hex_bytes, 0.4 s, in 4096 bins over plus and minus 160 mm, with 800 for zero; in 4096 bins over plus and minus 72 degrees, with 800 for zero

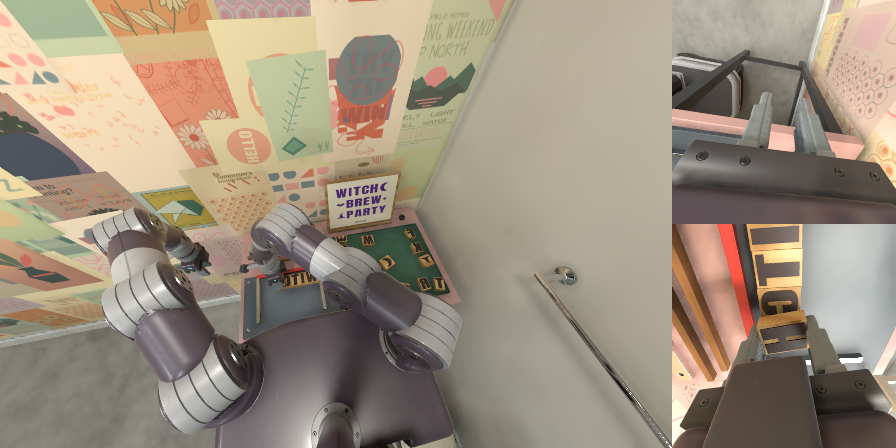R -220 831 326, 1 100 -1, 33 -1 -94, 49. L -505 814 364, 0 100 0, -21 0 98, 28. Base. Head -12 54. Camera 899, 0 81 58, 100 0 0

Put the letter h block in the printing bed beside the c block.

76A7DB8017FB80089994F800800800800800800B31800800800800800
